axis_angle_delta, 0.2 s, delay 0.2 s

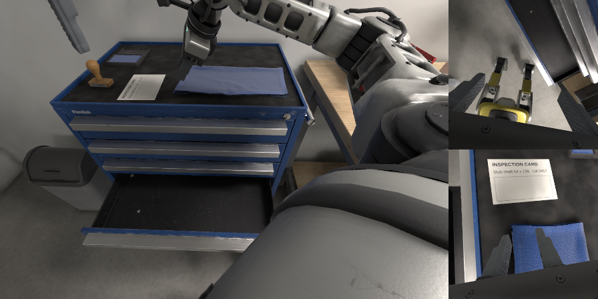R 534 -310 1031, 51 19 -84, 72 -62 30, 37. L 341 -27 1197, 0 0 -100, 0 -100 0, 110. Camera 98 -54 1258, 49 -46 -74, -68 -73 0

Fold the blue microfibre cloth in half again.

right position: 0.5 -1.1 0.8; rotation: 0.04 0.11 -0.99 17.7
left position: 0.0 0.0 0.0
